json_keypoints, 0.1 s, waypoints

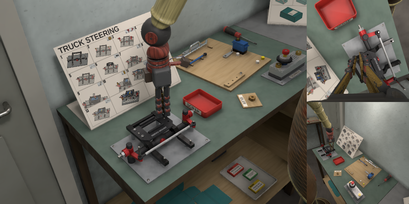R 489 337 960, 0 -1 -100, -94 33 0, 10. Base. Camera -200 773 1621, 68 -40 -61, -55 -83 -7
{"arm": {"points": [489.1, 337.7, 1079.7, 503.3, 331.9, 959.7, 474.8, 342.0, 959.6]}, "base": [0.0, 0.0, 0.000]}

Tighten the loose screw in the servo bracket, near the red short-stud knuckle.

{"arm": {"points": [493.5, 336.8, 1079.5, 509.1, 339.4, 959.5, 477.0, 333.3, 959.6]}, "base": [0.6, -0.1, 0.000]}
